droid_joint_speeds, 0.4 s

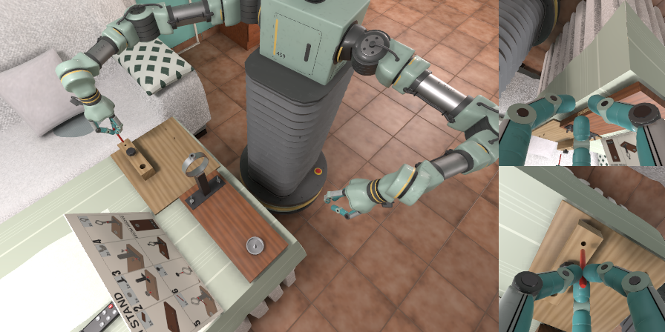R joints 89 42 -90 55 -123 106 -10, 617 -398 910, 2 3 -100, -98 17 -1, 2, tips 0 -8 145, 9 5 145, -8 4 145. L joints 57 85 -62 115 -96 80 61, 386 359 912, 12 -46 -88, 54 78 -33, 16, tips 0 16 147, 14 -8 146, -14 -8 146. Torso joints 337. Base. Camera 776 347 1656, -39 -31 -87, -61 79 -1

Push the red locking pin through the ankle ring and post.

[-0.12, 0.30, 0.41, 0.27, 0.45, -0.12, -0.01, 1.00, 0.000, 0.000, 0.000, 0.000, 0.000, 0.000, 0.000, 0.000, 0.000, 0.00, 0.00, 0.00, 0.00, 0.00, 0.00, 0.00, 0.89, 0.000, 0.000, 0.000, 0.000, 0.000, 0.000, 0.000, 0.000, 0.000, 0.000, 0.000, 0.000, 0.000]
